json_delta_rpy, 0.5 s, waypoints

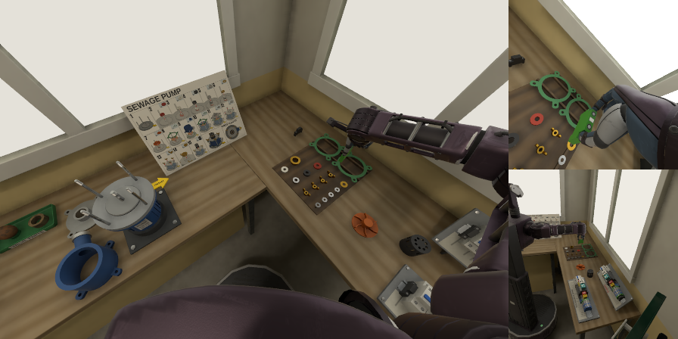R 552 -283 194, 0 0 -100, 74 -67 0, 23, tips 12 14 104, 13 61 105, 5 38 53, -8 36 47, -18 35 43. Base. Camera 124 3 667, 56 5 -83, 8 -100 0

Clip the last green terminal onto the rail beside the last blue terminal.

{"arm": {"position": {"x": -0.3, "y": 0.4, "z": 0.2}, "grip": 0.10, "thumb": {"thumb_x": 1.1, "thumb_y": 15.5, "thumb_z": -2.8}, "index": {"index_x": 2.1, "index_y": -14.9, "index_z": -3.6}, "middle": {"middle_x": 0.0, "middle_y": 0.0, "middle_z": -0.1}, "ring": {"ring_x": -0.2, "ring_y": -0.2, "ring_z": 0.0}, "little": {"little_x": 0.3, "little_y": 0.0, "little_z": -0.1}}, "base": {"forward": -130.3, "left": -61.6, "turn_left": -16.4}}
